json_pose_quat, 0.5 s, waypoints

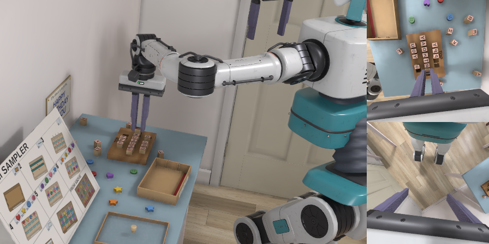R 372 20 294, 0 0 -100, 0 100 0, 128. L 362 502 50, 0 0 -100, 69 72 0, 16. Base. Camera -838 1317 817, 69 -57 -45, -58 -80 12
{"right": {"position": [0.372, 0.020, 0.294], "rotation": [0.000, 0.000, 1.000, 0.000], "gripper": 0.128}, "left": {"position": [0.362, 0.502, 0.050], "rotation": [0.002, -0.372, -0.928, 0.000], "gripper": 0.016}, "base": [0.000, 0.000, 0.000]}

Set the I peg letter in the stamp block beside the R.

{"right": {"position": [0.371, 0.020, 0.294], "rotation": [0.001, 0.000, 1.000, 0.000]}, "left": {"position": [0.359, 0.502, 0.028], "gripper": 0.000}}
